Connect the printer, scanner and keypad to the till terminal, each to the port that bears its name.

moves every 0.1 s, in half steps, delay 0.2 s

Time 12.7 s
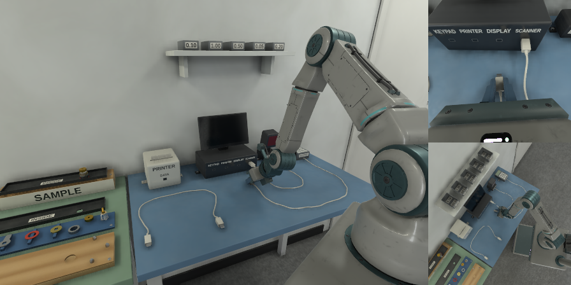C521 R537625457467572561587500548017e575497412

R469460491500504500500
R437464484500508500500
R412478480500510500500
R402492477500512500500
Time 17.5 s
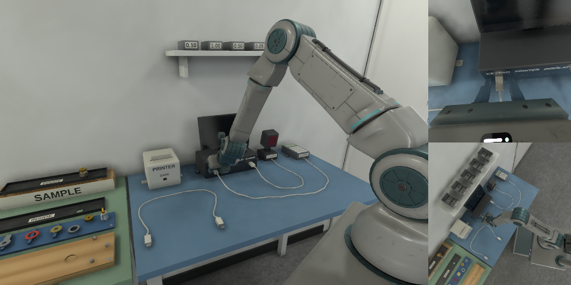C521 R501614463474572564593500537038e546493399

R510472459499546498500
R509482464496556498500e434488432
R509490471496560501500e443500448
R510494473496562501500e457508467
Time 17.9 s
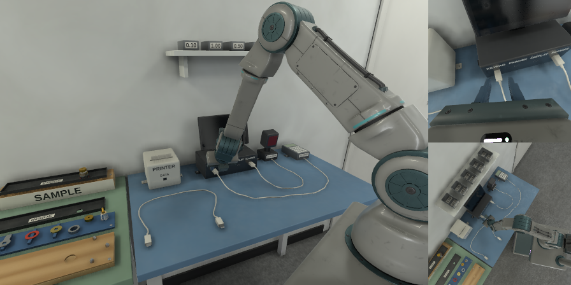C521 R504608455497573568600500504038e536487387

R508498470497562500500e469514485
R508500467496562501500
R508502467496562501500
R507500465496562501500
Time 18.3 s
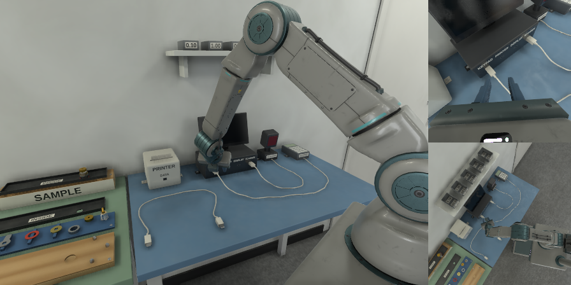C521 R505607450523574563594500465038e529489382

R506502464497562502500
R504502465497562502500
R504502465497562502500
R501504464497562502500
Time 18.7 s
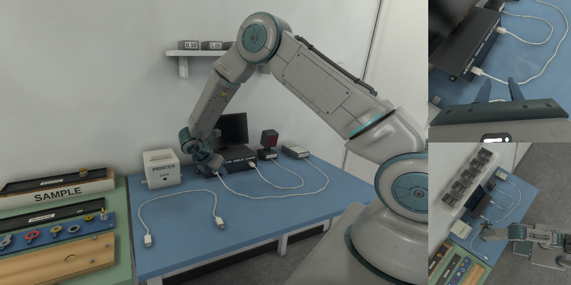C521 R507607441550576542564500423038e526495385

R501504464498560501500
R501502464500560503500
R500502463500560503500
R498502462500560503500
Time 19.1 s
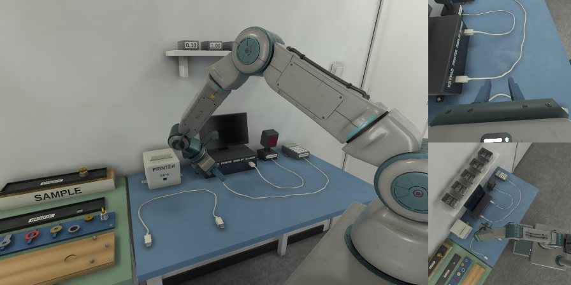C521 R507608435560577519530500405038e524501389

R496504464498560504500e522526541
R496502464500562503500e541526557
R498502467500562503500e548526559
R494502465500560503500e551524554
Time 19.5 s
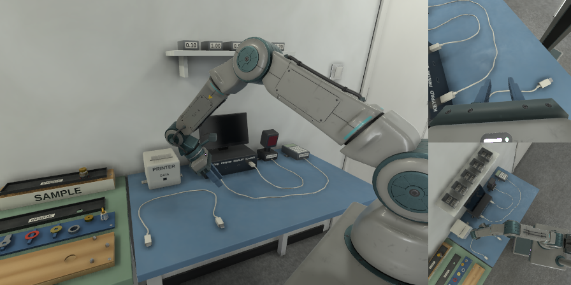C521 R506609427561579491486500401038e528506396

R491504464500560503500e555524552
R493504466501562502500e559520548
R493502466502562503500e567518548
R491502467502562503500e573518546
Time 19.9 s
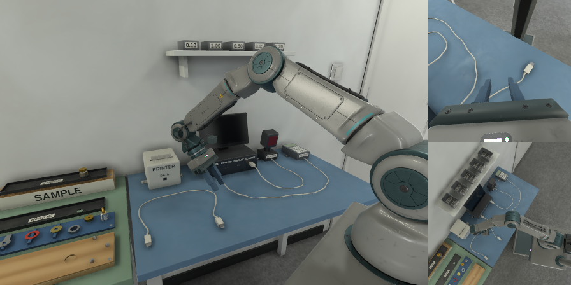C521 R504609419550580467444500417038e539511407

R491504467502562503500e573520543
R490506465501560502500e577520538
R489506461501552502500e569518531
R490506455501538502500e552512521
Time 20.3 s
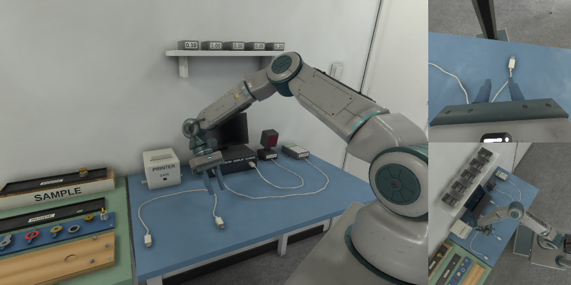C521 R502610412529581450414500450038e555515416

R494508460500522500500e532512514
R499510474e519512509
R499508488500502500500e513514508
R501504494e510514507
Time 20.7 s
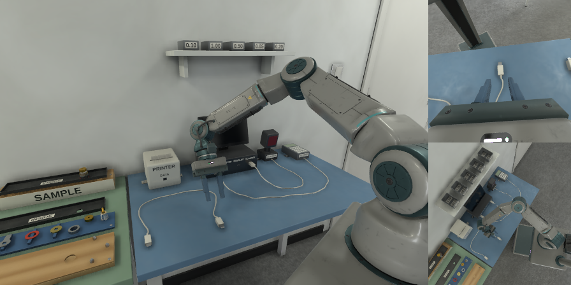C521 R501612404519582446406500467038e563517420

Re509510506
hold
hold
hold
